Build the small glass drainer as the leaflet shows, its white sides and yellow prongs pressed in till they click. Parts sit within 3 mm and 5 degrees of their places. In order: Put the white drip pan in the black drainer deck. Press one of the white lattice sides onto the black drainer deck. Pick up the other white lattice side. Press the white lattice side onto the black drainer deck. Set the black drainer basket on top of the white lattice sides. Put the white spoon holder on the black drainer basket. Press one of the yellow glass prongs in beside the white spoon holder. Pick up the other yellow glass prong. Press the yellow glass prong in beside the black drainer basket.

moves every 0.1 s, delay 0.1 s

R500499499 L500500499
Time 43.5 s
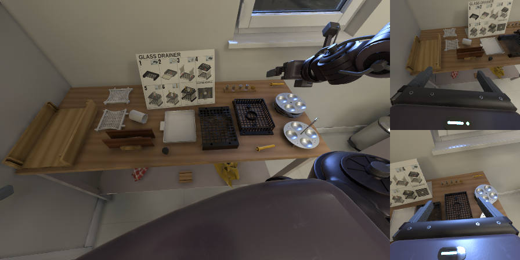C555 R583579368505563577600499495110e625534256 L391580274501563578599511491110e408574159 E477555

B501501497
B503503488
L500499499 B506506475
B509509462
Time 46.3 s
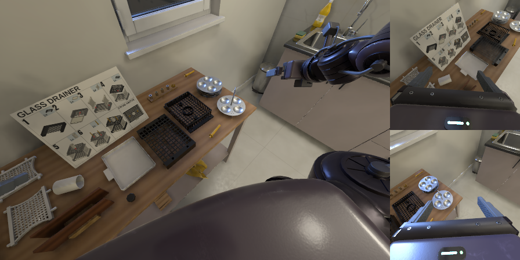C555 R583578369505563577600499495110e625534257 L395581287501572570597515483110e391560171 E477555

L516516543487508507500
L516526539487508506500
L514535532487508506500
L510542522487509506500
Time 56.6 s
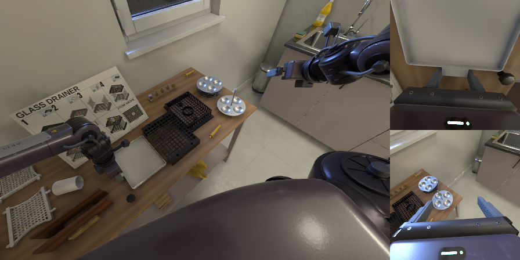C555 R583579368505564577600499495110e625534255 L417662307492599492568500426059e386560259 E477555

L511500509e515494522
L514499512e514496519
L514499511500500500500
L512499510
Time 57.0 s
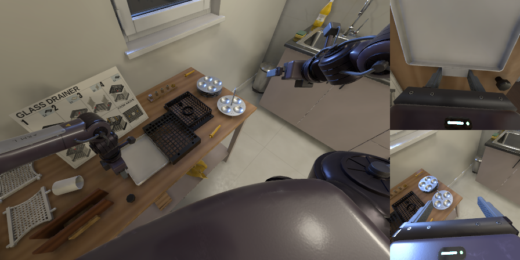C555 R583579368505564577600499495110e625534255 L422662311490599490568499426059e392558267 E477555

L507499506
hold
hold
hold
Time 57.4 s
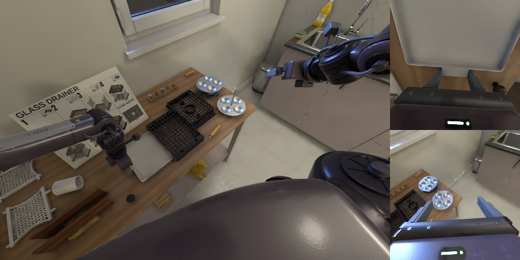C555 R583579368504564577600499495110e625534255 L425662314490599490568499427059e393558268 E477555

L497499496
L495498494
L494498494
L495498495
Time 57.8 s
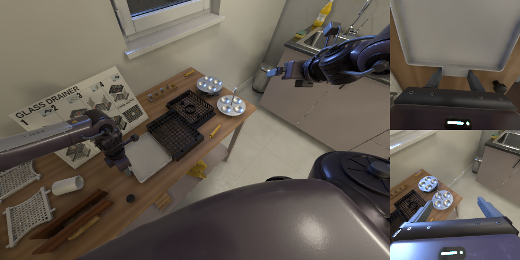C555 R583579368504564577600499495110e625534255 L423661312490599490568499426059e392558267 E477555

L497499496
hold
hold
L500499499
L500499500
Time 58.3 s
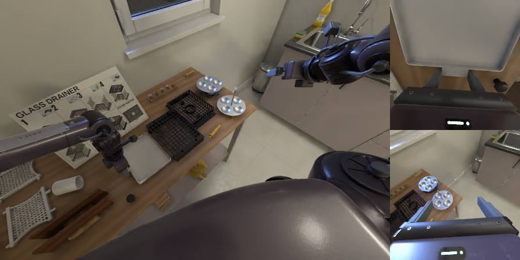C555 R583579368505564577600499495110e625534255 L422661311490599490568499426059e391558266 E477555

L502500502499500500500
L506500505498500501500
L511500510e515497516
L514500511e518494519
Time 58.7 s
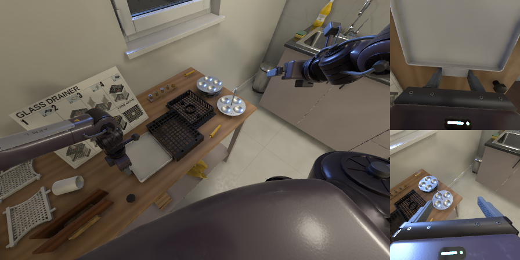C555 R583578368505564577600499495110e625534255 L425661314489599489568499427059e395558270 E477555

L513500511e518496518
L511500509
L506500505
hold
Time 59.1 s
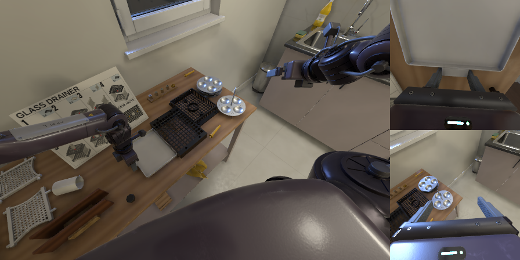C555 R583579368504564577600499495110e625534255 L429662319489599488568499427059e400557275 E477555

hold
hold
L497498496
L495498494
L494498494
